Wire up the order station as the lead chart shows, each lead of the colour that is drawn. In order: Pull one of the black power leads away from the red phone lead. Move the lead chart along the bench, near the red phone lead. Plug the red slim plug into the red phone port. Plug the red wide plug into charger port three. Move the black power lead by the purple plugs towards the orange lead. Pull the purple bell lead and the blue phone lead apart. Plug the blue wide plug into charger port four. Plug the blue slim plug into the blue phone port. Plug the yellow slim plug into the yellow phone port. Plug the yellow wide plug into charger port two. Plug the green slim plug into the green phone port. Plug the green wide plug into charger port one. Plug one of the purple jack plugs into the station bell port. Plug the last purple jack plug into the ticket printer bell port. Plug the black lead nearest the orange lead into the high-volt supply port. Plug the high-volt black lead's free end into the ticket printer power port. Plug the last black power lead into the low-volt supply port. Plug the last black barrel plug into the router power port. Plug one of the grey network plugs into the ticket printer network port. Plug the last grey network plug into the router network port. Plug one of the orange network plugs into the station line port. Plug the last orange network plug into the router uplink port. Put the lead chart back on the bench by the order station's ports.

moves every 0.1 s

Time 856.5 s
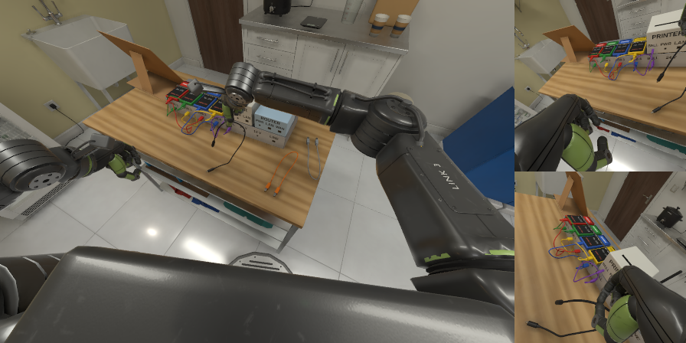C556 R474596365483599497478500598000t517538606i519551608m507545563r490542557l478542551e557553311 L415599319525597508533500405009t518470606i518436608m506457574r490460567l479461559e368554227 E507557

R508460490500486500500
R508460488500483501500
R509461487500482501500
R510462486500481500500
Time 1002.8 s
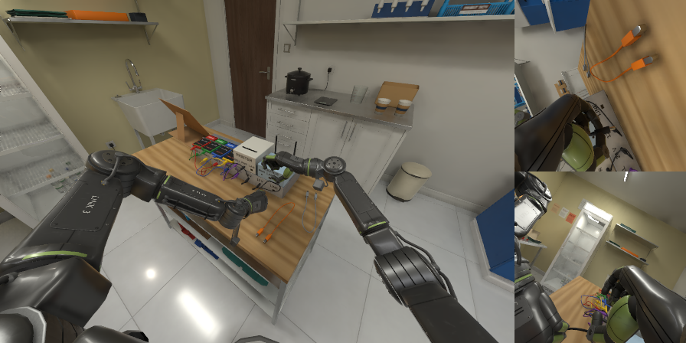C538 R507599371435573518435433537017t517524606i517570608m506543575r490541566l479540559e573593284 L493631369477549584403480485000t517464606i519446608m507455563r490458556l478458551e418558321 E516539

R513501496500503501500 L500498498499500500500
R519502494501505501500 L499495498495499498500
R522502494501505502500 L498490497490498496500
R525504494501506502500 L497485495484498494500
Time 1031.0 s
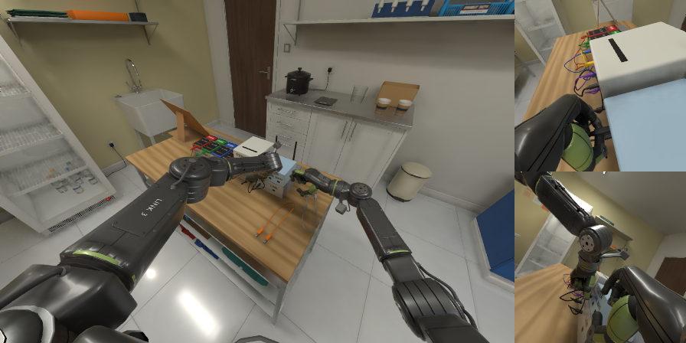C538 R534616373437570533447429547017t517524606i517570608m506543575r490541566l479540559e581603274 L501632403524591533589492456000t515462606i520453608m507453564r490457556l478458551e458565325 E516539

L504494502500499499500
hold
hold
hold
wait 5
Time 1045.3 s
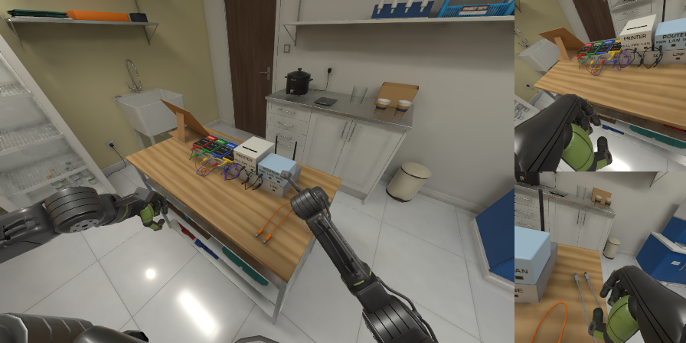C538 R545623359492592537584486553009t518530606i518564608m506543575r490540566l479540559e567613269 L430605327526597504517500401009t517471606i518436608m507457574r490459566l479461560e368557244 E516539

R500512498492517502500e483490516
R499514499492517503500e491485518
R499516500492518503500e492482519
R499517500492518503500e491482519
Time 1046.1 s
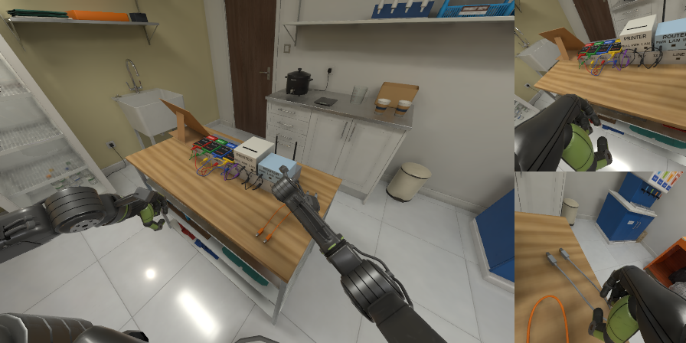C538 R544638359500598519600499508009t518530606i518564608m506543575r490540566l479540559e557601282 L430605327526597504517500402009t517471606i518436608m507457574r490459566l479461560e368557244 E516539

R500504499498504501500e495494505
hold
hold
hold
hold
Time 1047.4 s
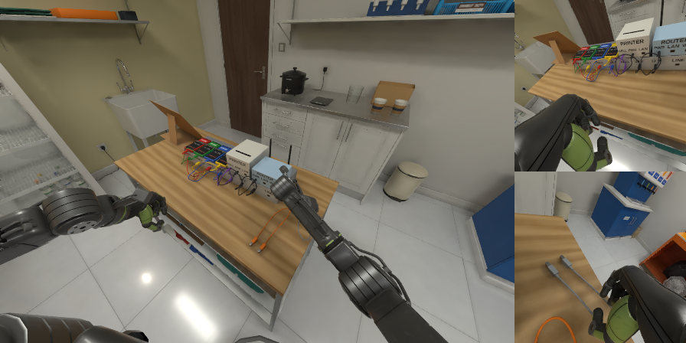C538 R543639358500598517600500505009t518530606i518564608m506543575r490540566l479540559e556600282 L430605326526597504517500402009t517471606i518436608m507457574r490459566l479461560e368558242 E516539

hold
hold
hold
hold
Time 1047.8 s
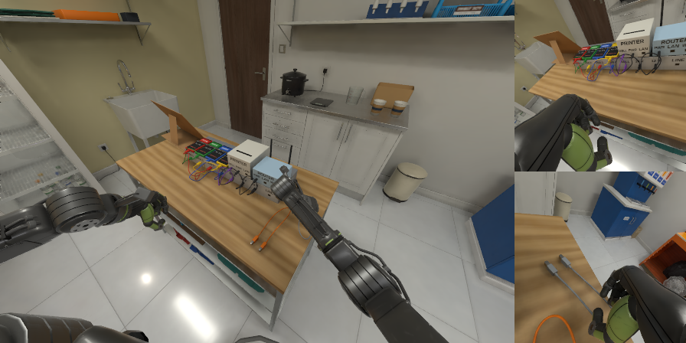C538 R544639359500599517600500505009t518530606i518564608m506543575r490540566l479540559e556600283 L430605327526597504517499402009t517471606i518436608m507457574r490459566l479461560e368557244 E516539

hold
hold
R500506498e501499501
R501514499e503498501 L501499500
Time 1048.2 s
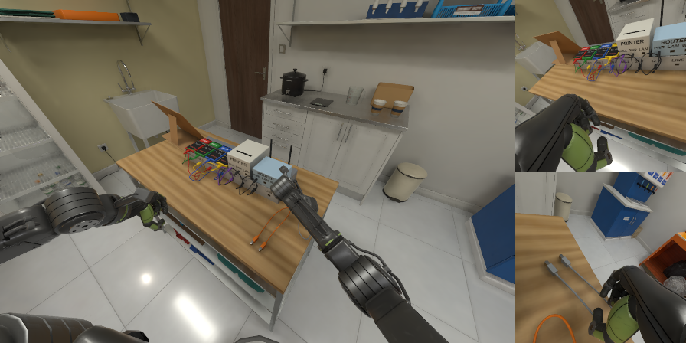C538 R544640359500598517600500505009t518530606i518564608m506543575r490540566l479540559e557600284 L430605327526597504517500402009t517471606i518436608m507457574r490459566l479461560e368558245 E516539

R502518500e503498501
R501517500e502498501
R501515498e501499501
R501512498e500499500
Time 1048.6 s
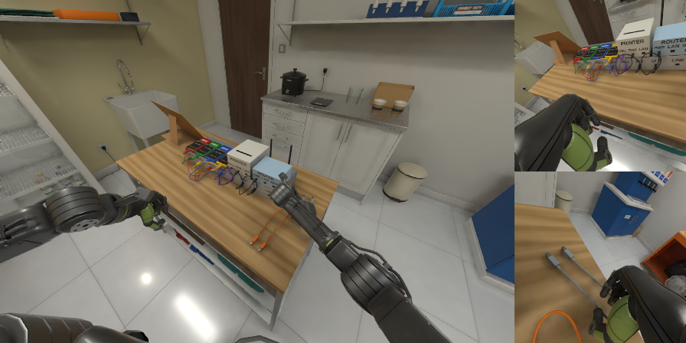C538 R544648359500599517600499505009t518530606i518564608m506543575r490540566l479540559e558599283 L430605327526597504517499402009t517471606i518436608m507457574r490459566l479461560e368557245 E516539

R501507498e499499500
Re499499501
R500499499500501501500
hold
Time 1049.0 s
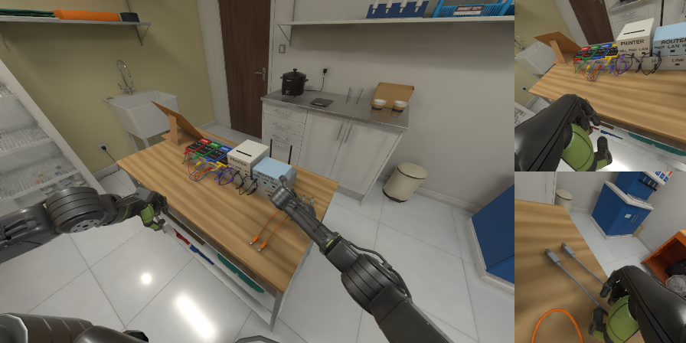C538 R544650359499599517600500504009t518530606i518564608m506543575r490540566l479540559e558599284 L430605327526597504517500402009t517471606i518436608m507457574r490459566l479461560e368557245 E516539

hold
R504503498501497500500
R506507498501495500500e511503497
R507510497500494500500e512501498
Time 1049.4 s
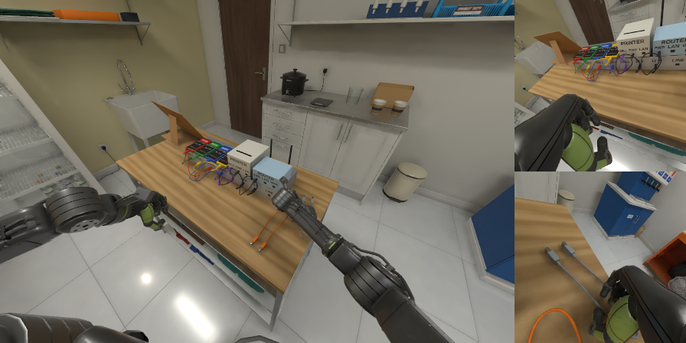C538 R545652359498598518600500508009t518530606i518564608m506543575r490540566l479540559e560600283 L430605327526597504517500402009t517471606i518436608m507457574r490459566l479461560e368557245 E516539

R507509498500495500500e509501498
R504510498500497500500e505500499
R502509499e501499501
R501507499e499498501
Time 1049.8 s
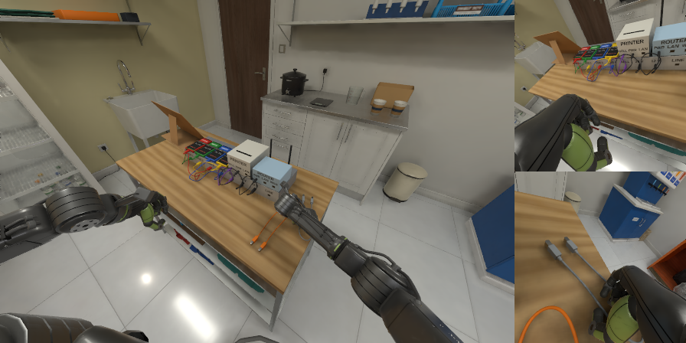C538 R546656359498598518599500513009t518530606i518564607m506543575r490540566l479540559e563600283 L430605327526597504517500401009t517471606i518436608m507457574r490459566l479461560e368557245 E516539

R501510499e498499500
Rt500499501e498500501
Ri499501502
hold
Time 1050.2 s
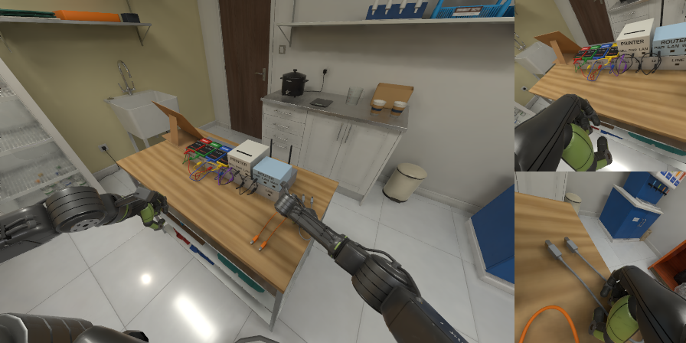C538 R547656360498598518599500513009t517530605i518564606m506543575r490540566l479540559e564599284 L430605327526596504517500402009t517471606i518436608m507457574r490459566l479461560e368558246 E516539

Rt500498502
Rt500503502i500497502
R501507498
R501504498t500504501i500496501
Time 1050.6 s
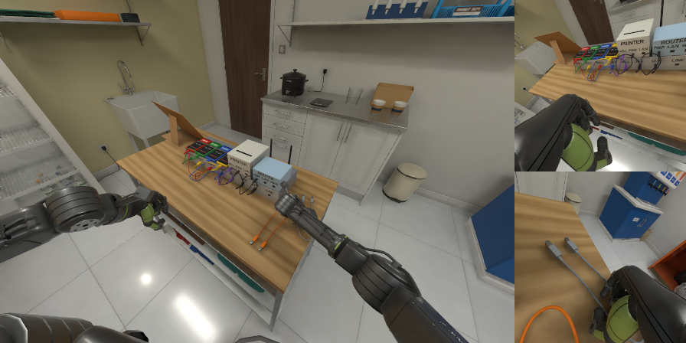C538 R547656359498598518599500513007t517531606i518563607m506543575r490540566l479540559e564599284 L430605327526597504517500402009t517471606i518436608m507457574r490459566l479461560e368558246 E516539

Ri500496501
Rt500503500i500495500
R501504498
Rt500497501i500496501
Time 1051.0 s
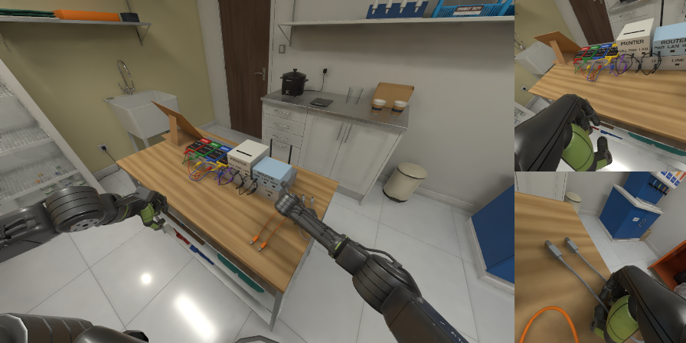C538 R547656359498598518599500513001t518534606i518558607m506543575r490540566l479540559e564599284 L430605327526597504517500402009t517471606i518436608m507457574r490459566l479461560e368558245 E516539

Ri500496501
Ri500496501
Ri500496501
Ri501496501
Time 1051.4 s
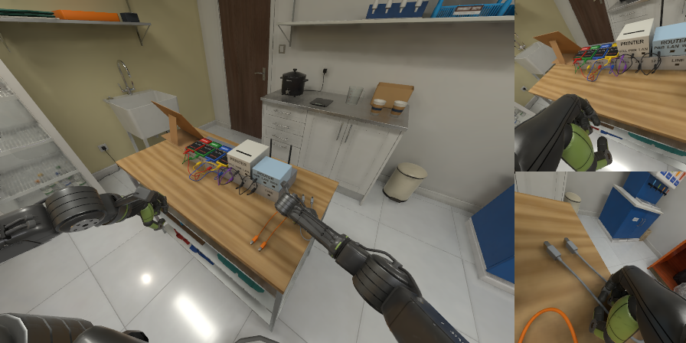C538 R547656359498598518599500513001t518532606i519553607m506543575r490540566l479540559e564599284 L430605327526597504517500402009t517471606i518436608m507457574r490459566l479461560e368557245 E516539

R499503498
R499502498i500496500
Ri500496500
Rt500501500i500499500m500500499
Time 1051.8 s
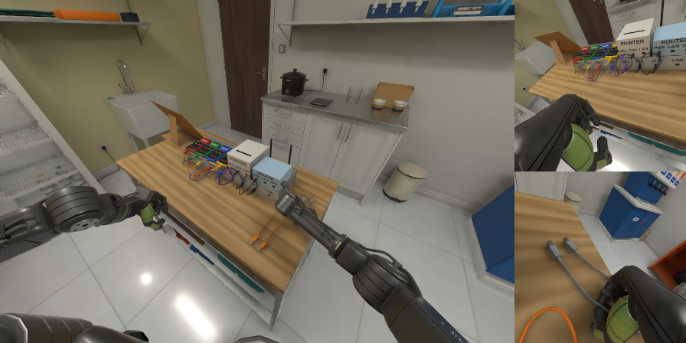C538 R547656359498598518599500513000t518532606i519549607m506543575r490540566l479540559e564599283 L430605327526597504517500402009t517471606i518436608m507457574r490459566l479461560e368557245 E516539

Rt501505499i501497498m500500498r500500498l500500499
Rt501509497i502494496m500500497r500500497l500500497
Rt501510496i502492495m500500497l501500497
Rt501509497i502492495m500500497r500500497
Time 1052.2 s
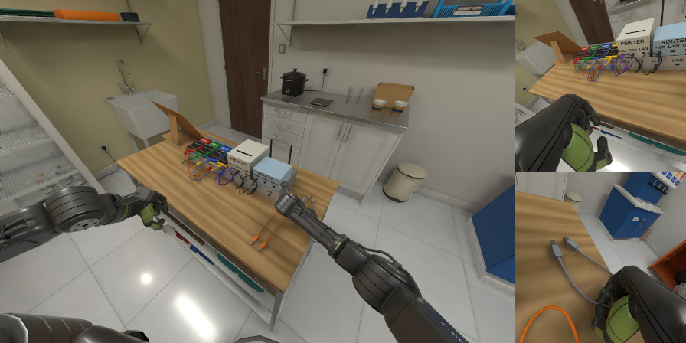C538 R547656359498598517599500513000t518536605i520549606m506544571r490540564l479540556e564599283 L430605327526597504517500402009t517471606i518436608m507457574r490459566l479461560e368557245 E516539

Rm500500497r500500497l501501498
Ri502491495m500500497l500500498
Rm500500497r500500497l500500498
R501500498t501509497m500500497l500500498
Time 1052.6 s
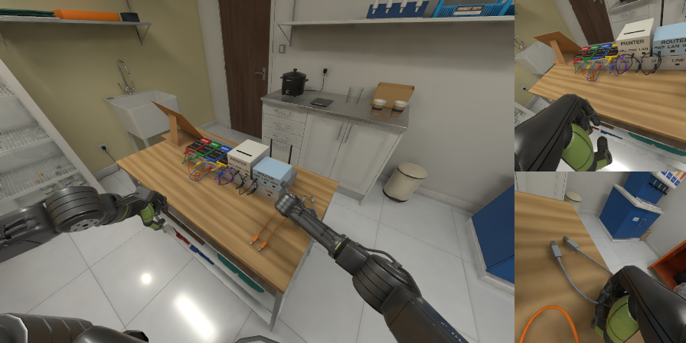C538 R547656359498598517599500513000t518536605i520548606m507544568r491540560l479540554e564599283 L430605327526597504517500402009t517471606i518436608m507457574r490459566l479461560e368557245 E516539

R501497499m500500497r500500497l500501498
R501494499m500500497l500501498
R501491499i502491494m500500497r499501498l500501498
R501490499t500507497i501493496m500501498
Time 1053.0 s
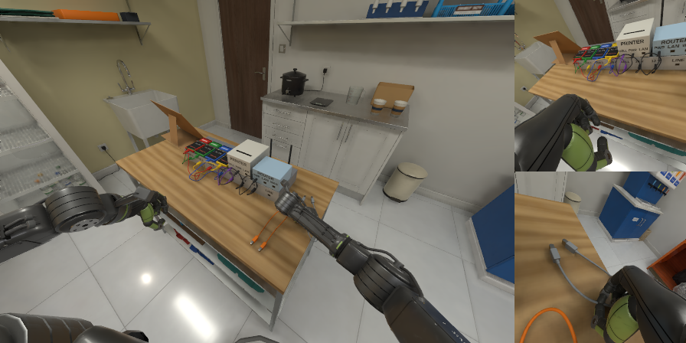C538 R547654358498598517599500513000t518537605i520548607m507544564r490541557l478541552e564599283 L430605327526597504517500402009t517471606i518436608m507457574r490459566l479461560e368557245 E516539

R501491499t500504499i501496498m500501498l500501499
R501490498m500501499r500502499
R500485499
R500482499m500500501
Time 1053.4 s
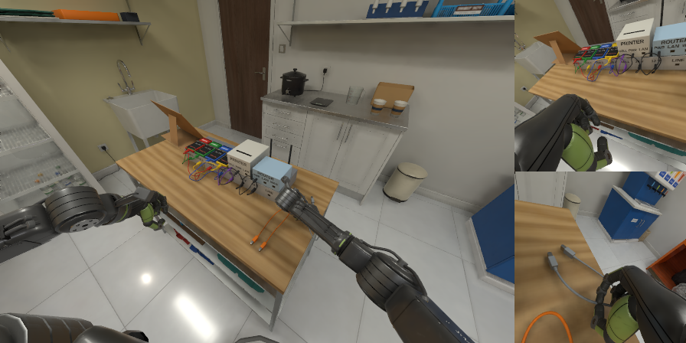C538 R547648358498598517599500513000t518536606i522548608m507545563r490542556l478542551e566598284 L430605327526597504517500402009t517471606i518436608m507457574r490459566l479461560e368557245 E516539

R500483499
R501487499l500500501
R501493499
hold
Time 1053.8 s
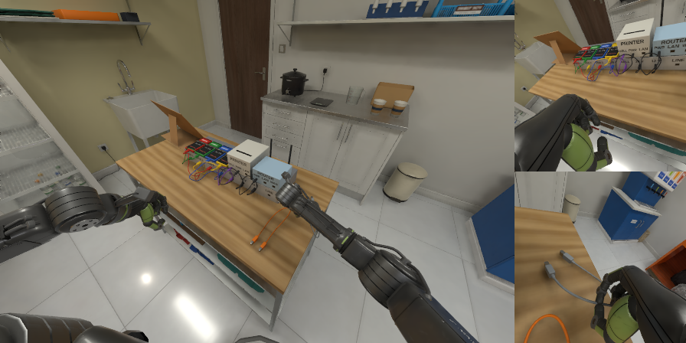C538 R547644358498598517599500513000t518536606i522548608m507545564r490543556l478542552e567596284 L430605327526597504517500402009t517471606i518436608m507457574r490459566l479461560e368557245 E516539

hold
hold
R500495498500496500500
R499491498500493500500
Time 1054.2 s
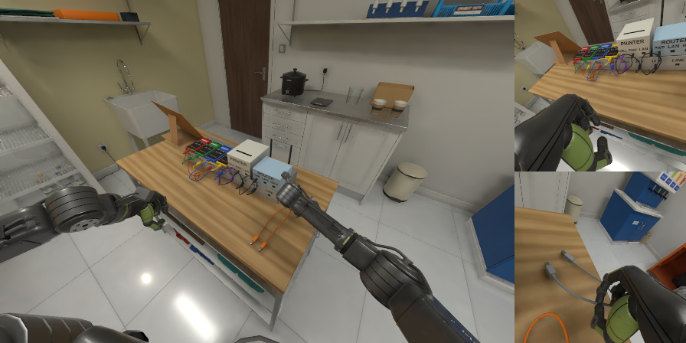C538 R546643358497599517599500517000t518536606i522548608m507545564r490543556l478542552e568596284 L430605327526597504517500402009t517471606i518436608m507457574r490459566l479461560e368557245 E516539

R499488498501491500500
R498486498501488500500e514495499
R497483497500485500500
R496480497500483501500
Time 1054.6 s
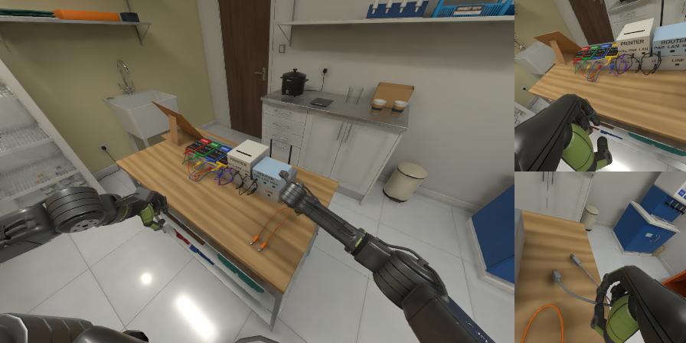C538 R545637357494598516594500535000t518536606i522548608m507545564r490543556l478542552e574595283 L430605327526597504517500402009t517471606i518436608m507457574r490459566l479461560e368557245 E516539

R496478497500482501500
R497476497500481500500
R497475497501480500500
R498475496501480501500
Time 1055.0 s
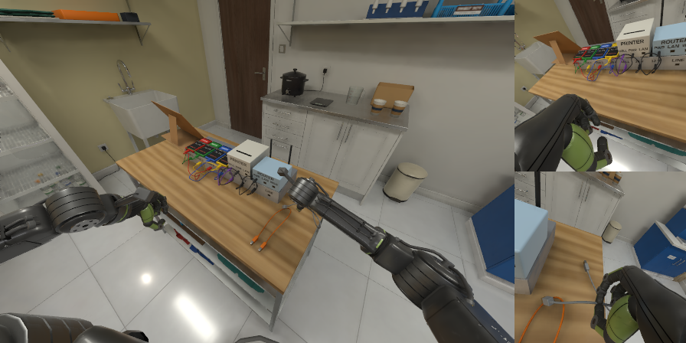C538 R543628356489598514579500561000t518536606i522548608m507545564r490543556l478542552e582592282 L430605327526597504517500402009t517471606i518436608m507457574r490459566l479461560e368557245 E516539

R498473496500480500500e521486498
R498473496500479500500
R499473495500479501500
R499472495500480501500
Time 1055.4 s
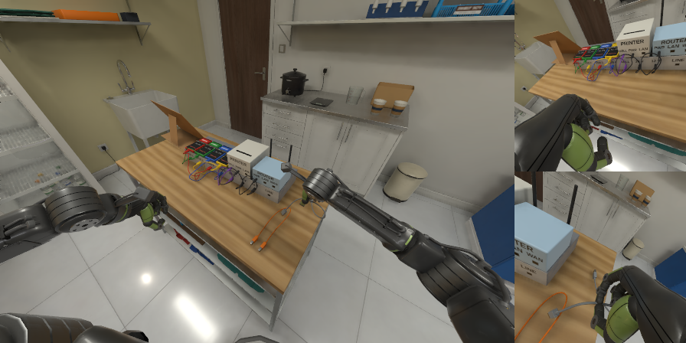C538 R542616355486598510557500582000t518536606i522548608m507545564r490543556l478542552e591586281 L430605327526597504517500402009t517471606i518436608m507457574r490459566l479461560e368557245 E516539

R499472496501480500500
R499473495501480500500
R498472495500480501500
R497471495500480501500e512483498
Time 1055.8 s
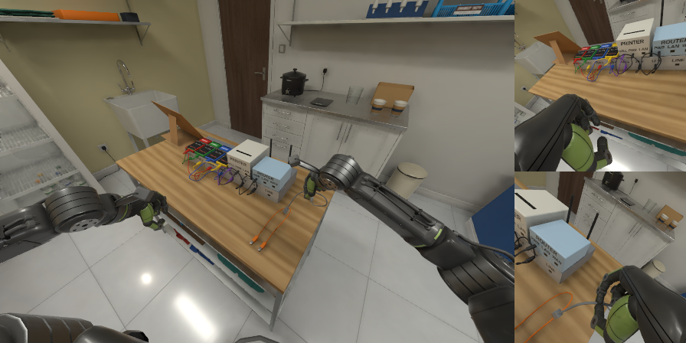C538 R540604353483598505530500596000t518536606i522548608m507545564r490543556l478542552e597581279 L430605327526597504517500402009t517471606i518436608m507457574r490459566l479461560e368558245 E516539

R497471495500480500500
R496470494500479500500
R495469493500479501500
R494468493501480501500
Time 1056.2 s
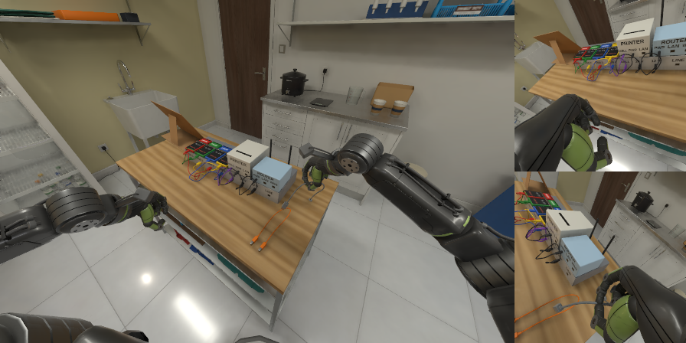C538 R538592350482598500499500600000t518536606i522548608m507545564r490543556l478542552e600574279 L430605327526597504517500402009t517471606i518436608m507457574r490459566l479461560e368557245 E516539

R492467493501480500500
R491466492500480500500
R490466492500480500500
R490466492500480501500
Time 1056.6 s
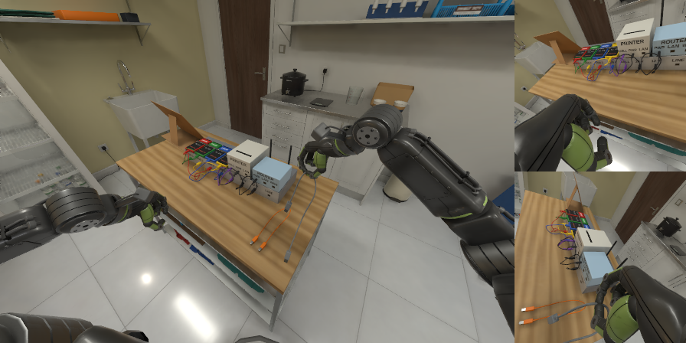C538 R534578348484599495469500595000t518536606i522548608m507545564r490543556l478542552e600567282 L430605327526597504517500402009t517471606i518436608m507457574r490459566l479461560e368557245 E516539

R489467492500480501500
R486468492500481500500
R483470493500483500500
R481474494500485500500
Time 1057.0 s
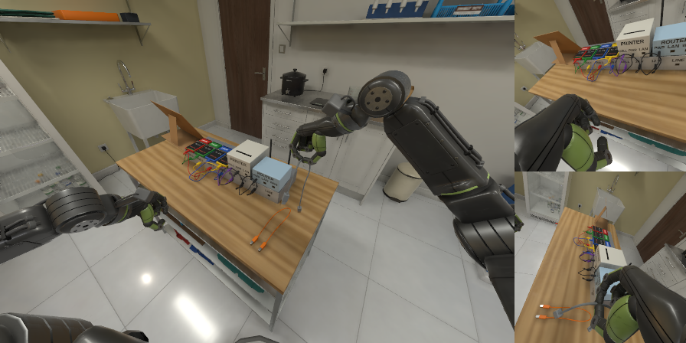C538 R527565345486598490445500583000t518536606i522548608m507545564r490543556l478542552e595560286 L430605327526597504517500402009t517471606i518436608m507457574r490459566l479461560e368557245 E516539

R478476494500486500500
R476478494500488500500
R474479495500489501500
R473481496500490501500
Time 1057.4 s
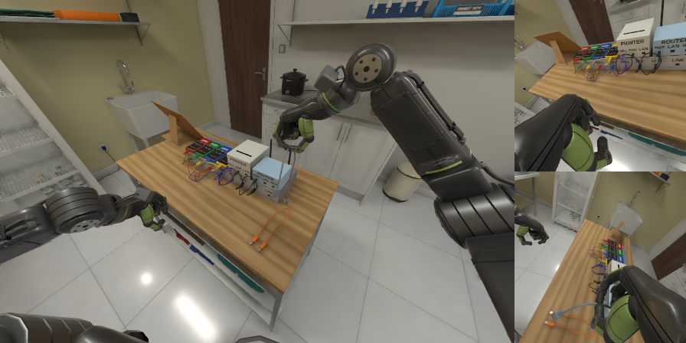C538 R516556343487598487430500571000t518536606i522548608m507545564r490543556l478542552e586554291 L430605327526597504517500402009t517471606i518436608m507457574r490459566l479461560e368557244 E516539

R472482495501491500500
R473482495501491500500
R476483495500491500500
R479485496500492500500
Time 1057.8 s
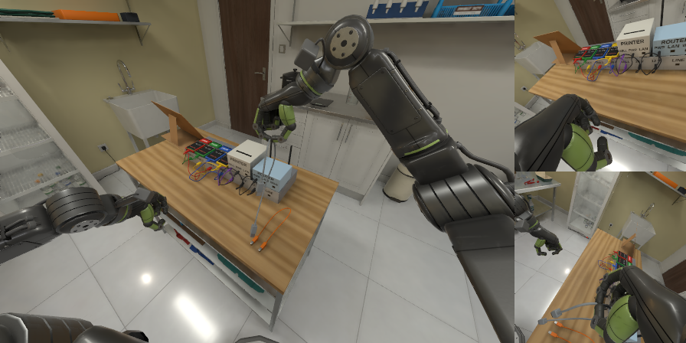C538 R505549342490598486421501561000t518536606i522548608m507545564r490543556l478542552e576547295 L430605327526597504517500402009t517471606i518436608m507457574r490459566l479461560e368557244 E516539

R483488497500494501500
R488491497500496501500
hold
R500498498
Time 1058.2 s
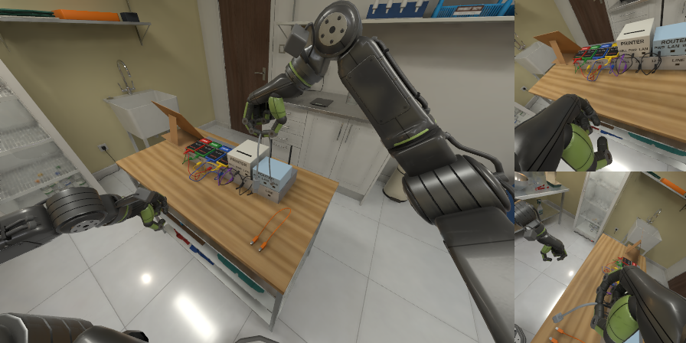C538 R500546341490598485418500557000t518536606i522548608m507545564r490543556l478542552e570544296 L430605327526597504517500402009t517471606i518436608m507457574r490459566l479461560e368557245 E516539

R501499498501500500500
hold
hold
hold
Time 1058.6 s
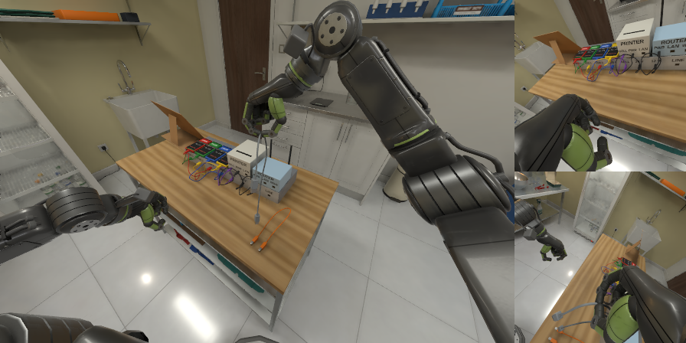C538 R500546341490598486418500557000t518536606i522548608m507545564r490543556l478542552e570544296 L430605327526597504517500402009t517471606i518436608m507457574r490459566l479461560e368557245 E516539

hold
hold
hold
hold
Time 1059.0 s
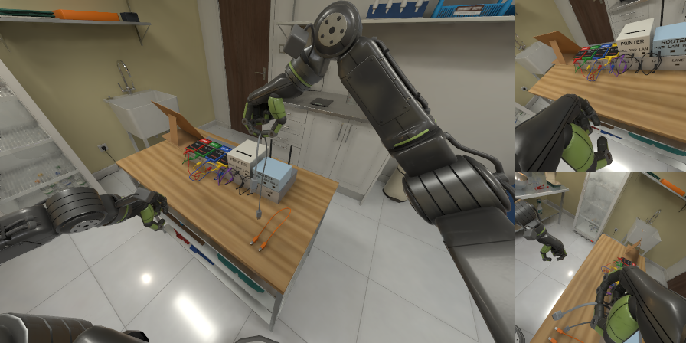C538 R500546341490598486418500557000t518536606i522548608m507545564r490543556l478542552e570544296 L430605327526597504517500402009t517471606i518436608m507457574r490459566l479461560e368557245 E516539

hold
hold
hold
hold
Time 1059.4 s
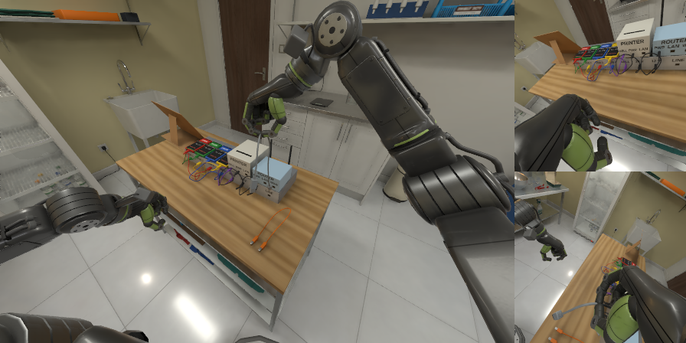C538 R500546341490598486418500557000t518536606i522548608m507545564r490543556l478542552e570544296 L430605327526597504517500402009t517471606i518436608m507457574r490459566l479461560e368557245 E516539

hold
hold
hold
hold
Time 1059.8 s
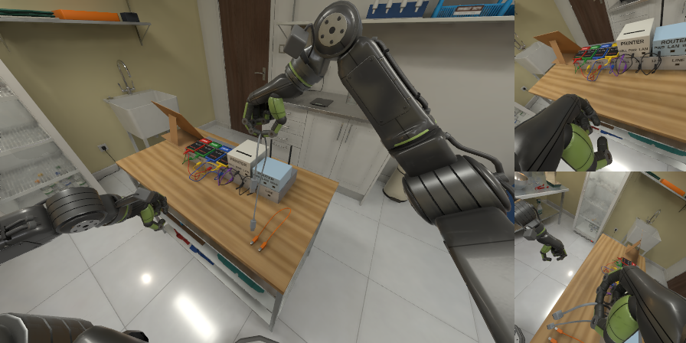C538 R500546341490598486418500557000t518536606i522548608m507545564r490543556l478542552e570544296 L430605327526597504517500402009t517471606i518436608m507457574r490459566l479461560e368557245 E516539

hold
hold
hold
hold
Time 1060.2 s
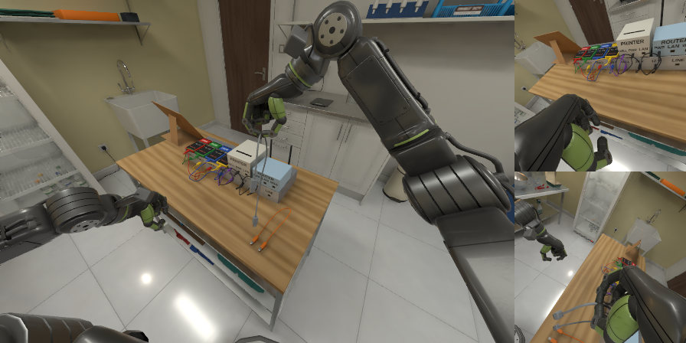C538 R500546341490598486418500557000t518536606i522548608m507545564r490543556l478542552e570544296 L430605327526597504517500402009t517471606i518436608m507457574r490459566l479461560e368557245 E516539

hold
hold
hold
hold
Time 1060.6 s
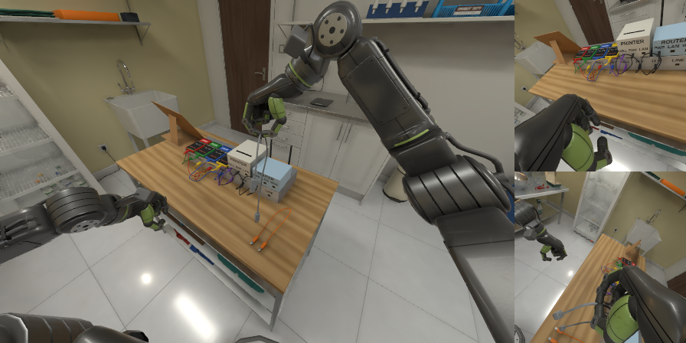C538 R500546341490598486418500557000t518536606i522548608m507545564r490543556l478542552e570544296 L430605327526597504517500402009t517471606i518436608m507457574r490459566l479461560e368557245 E516539

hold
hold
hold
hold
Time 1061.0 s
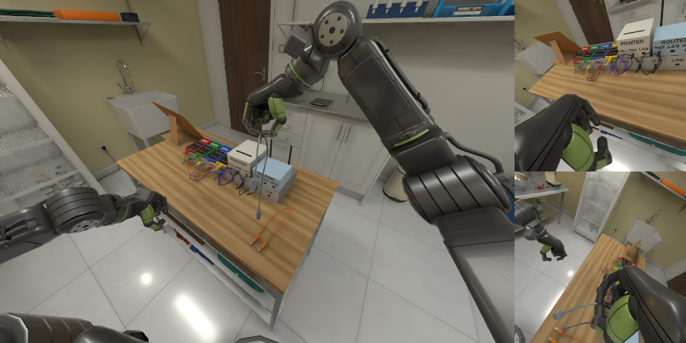C538 R500546341490598486418500557000t518536606i522548608m507545564r490543556l478542552e570544296 L430605327526597504517500402009t517471606i518436608m507457574r490459566l479461560e368557245 E516539

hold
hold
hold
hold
